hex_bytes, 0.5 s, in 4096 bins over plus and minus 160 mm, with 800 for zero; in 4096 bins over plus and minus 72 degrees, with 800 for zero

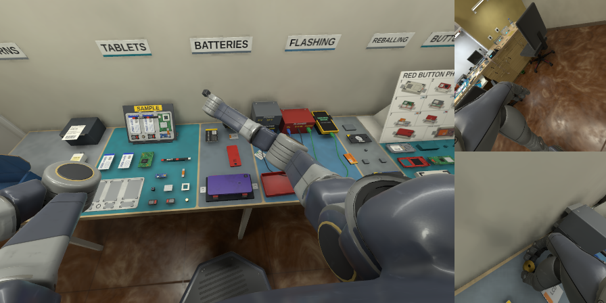R 10 574 624, -14 97 20, 83 0 56, 21, tips 15 30 124, 24 63 126, 6 68 126, -10 40 66, -21 39 60. L -466 341 -150, -2 100 1, 35 -1 94, 96, tips 15 12 123, 21 -106 124, 4 -106 125, -13 -107 122, -28 -104 102. Base. Head -19 52. Camera 592, 0 79 62, 100 0 0

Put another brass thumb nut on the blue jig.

8318027347F88097FEFC98168AC7BE7F87A67DF8067AC7D08027FD7BF8078027CA800800800800800800000800800800800800800800800800800800800800800800800800800800800
